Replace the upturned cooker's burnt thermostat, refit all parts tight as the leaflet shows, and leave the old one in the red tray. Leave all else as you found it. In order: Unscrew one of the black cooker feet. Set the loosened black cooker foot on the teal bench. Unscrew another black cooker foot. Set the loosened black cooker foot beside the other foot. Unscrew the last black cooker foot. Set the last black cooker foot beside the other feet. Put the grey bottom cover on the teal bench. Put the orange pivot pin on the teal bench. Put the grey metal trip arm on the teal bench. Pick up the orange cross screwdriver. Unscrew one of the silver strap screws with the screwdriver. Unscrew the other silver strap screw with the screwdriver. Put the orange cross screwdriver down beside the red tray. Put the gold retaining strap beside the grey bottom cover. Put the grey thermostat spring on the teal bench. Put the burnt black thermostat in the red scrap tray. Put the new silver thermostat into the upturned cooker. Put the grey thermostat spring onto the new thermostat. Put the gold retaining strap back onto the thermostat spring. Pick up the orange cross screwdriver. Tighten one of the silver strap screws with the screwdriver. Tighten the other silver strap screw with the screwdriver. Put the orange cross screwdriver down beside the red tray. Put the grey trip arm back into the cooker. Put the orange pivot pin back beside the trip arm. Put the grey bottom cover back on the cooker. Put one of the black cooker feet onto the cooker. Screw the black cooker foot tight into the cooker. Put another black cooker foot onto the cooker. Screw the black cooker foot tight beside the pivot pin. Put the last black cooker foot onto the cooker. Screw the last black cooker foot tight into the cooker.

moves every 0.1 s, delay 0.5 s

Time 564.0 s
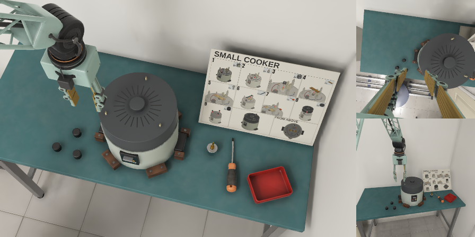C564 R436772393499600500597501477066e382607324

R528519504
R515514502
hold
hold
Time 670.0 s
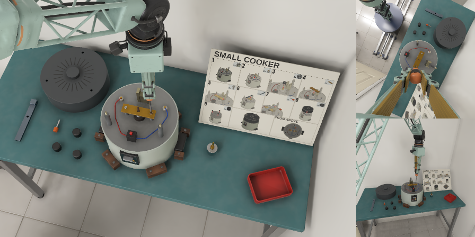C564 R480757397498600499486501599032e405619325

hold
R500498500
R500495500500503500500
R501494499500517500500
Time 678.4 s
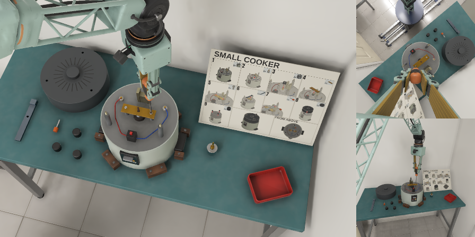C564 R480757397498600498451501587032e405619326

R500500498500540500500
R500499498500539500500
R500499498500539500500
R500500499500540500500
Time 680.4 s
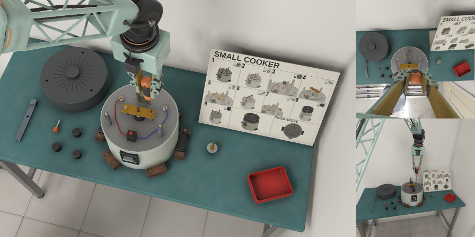C564 R478756395501600502589500454032e402616322

R500499502500540500500
R500500502500540500500
R500501501500540500500
R500500501500540500500
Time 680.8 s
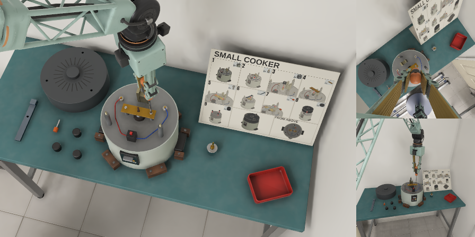C564 R478756396502600502547500412032e401615322

R500500501500540500500
R500500501500540500500
R501500502500540500500
R501499501500540500500
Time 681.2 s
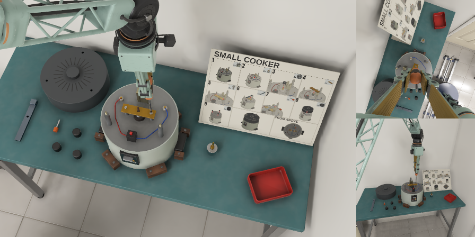C564 R478756396502600500488500401032e401616323

R501500501500537500500
R501500500500524500500
hold
hold
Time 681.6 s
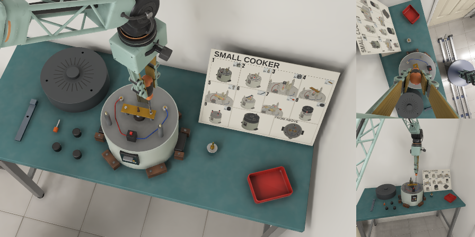C564 R478756397502600499434500425032e401617324

hold
R500500501
R500501501
R500504501
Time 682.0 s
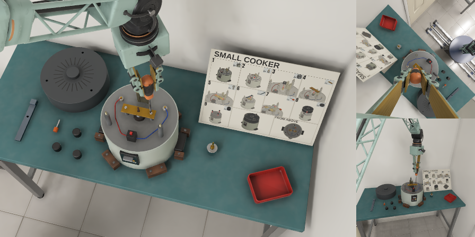C564 R479756397501600498409500460032e402618325

R500507500500498500500
R499505499500484500500
R499502499500468500500
R498502499500461500500
R499502499499460500500
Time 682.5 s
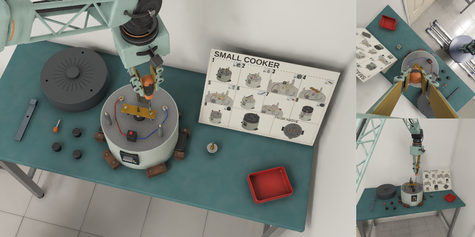C564 R479756397501600498409500459032e402618325

R499502499499459500500
R500502499499459500500
R500502498500460500500
R500502498500460500500
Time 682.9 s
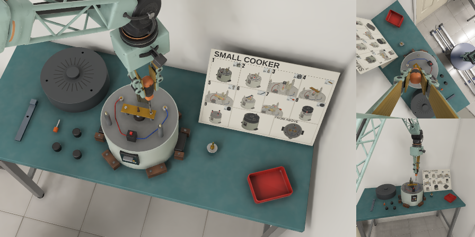C564 R478757397502600499421501439032e402618325

R500502498500459500500
R500502499499459499500
R500502499499460499500
R500502499499460500500
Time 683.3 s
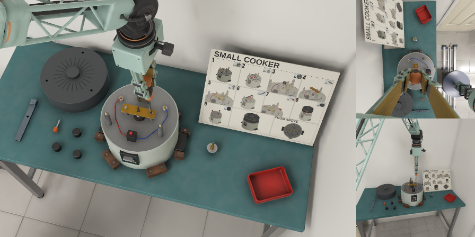C564 R478757397503600500469500405032e401617324

R502502499499459500500
R502502499499459500500
R501502498500460499500
R502502499500460499500
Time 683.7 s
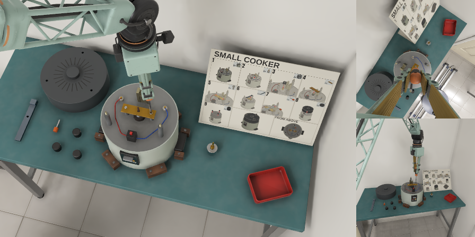C564 R478757396502600501528501404032e401616323

R502502499499459500500
R502502500499459500500
R502502499500460500500
R502502499500460499500
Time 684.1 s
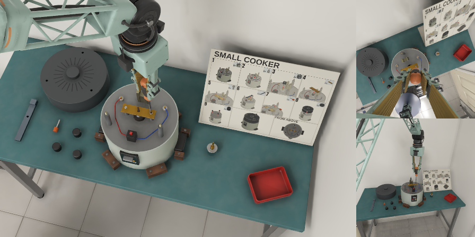C564 R478757396501600502578500437032e402616323

R502502500500459499500
R501502501500459499500
R502502501500460499500
R502502501500460500500
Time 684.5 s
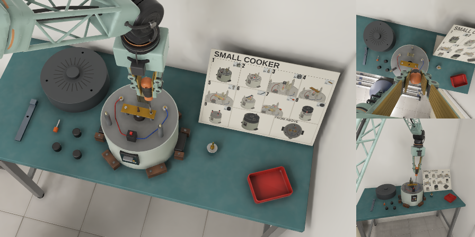C564 R479757395500600502600500492032e403616322

R502502501500459500500
R501502501500459499500
R500502501500460499500
R500502502500460499500
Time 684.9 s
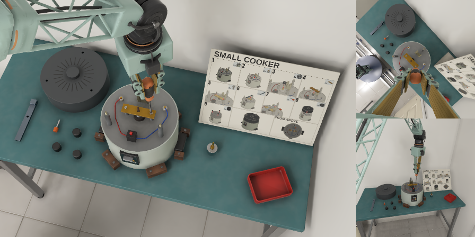C564 R479757395498600502587500550032e404617323

R501502502500459500500
R500502501501459500500
R500502501500460500500
R500502501500462500500
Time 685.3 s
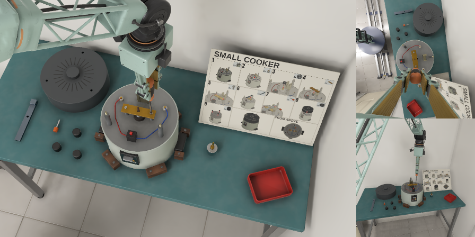C564 R480757396497600501543500590032e405618324

R500502501500476500500
hold
hold
hold
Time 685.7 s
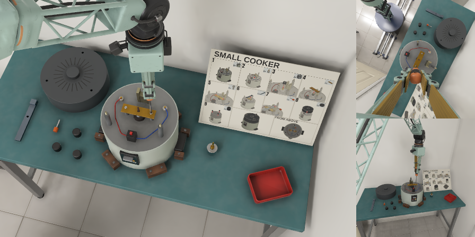C564 R480757396498600499485501599032e405619325

R500498500
R500495500500502500500
R501494499500516500500
R501497499501532500500
